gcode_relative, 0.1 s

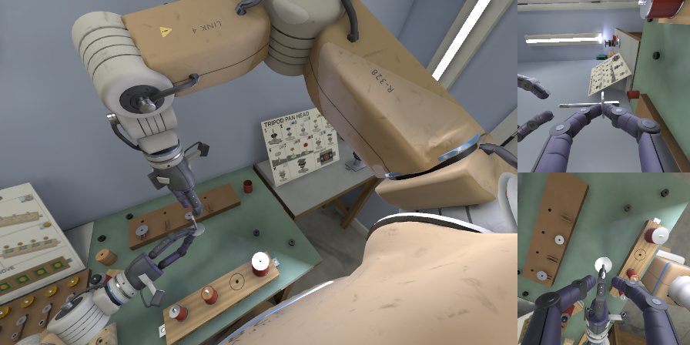R 375 -63 268, 0 0 -100, -97 -25 0, 20, tips 0 -19 146, 0 18 147. L 370 -36 171, 20 -98 -3, -1 3 -100, 0, tips 0 6 145, 0 -7 146. Base. Camera 84 -48 610, 58 -44 -69, -60 -80 0

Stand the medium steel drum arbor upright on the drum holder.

T1 G91 G1 X0.0 Y0.1 Z0.4
